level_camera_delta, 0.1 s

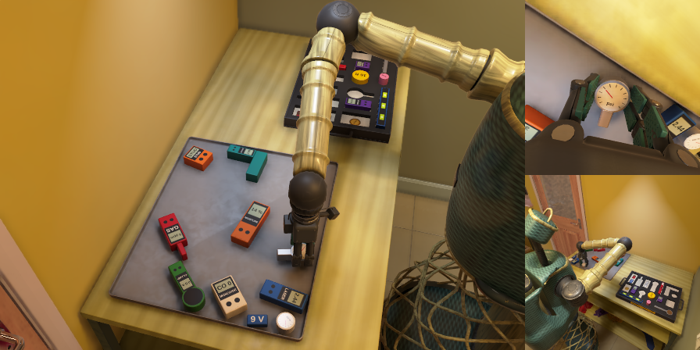R 98 1062 722, 0 100 0, 2 0 -100, 54. Base. Camera 1899, 0 73 68, 100 0 0

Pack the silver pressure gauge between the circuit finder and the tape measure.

R500483500500500500495 B500500500
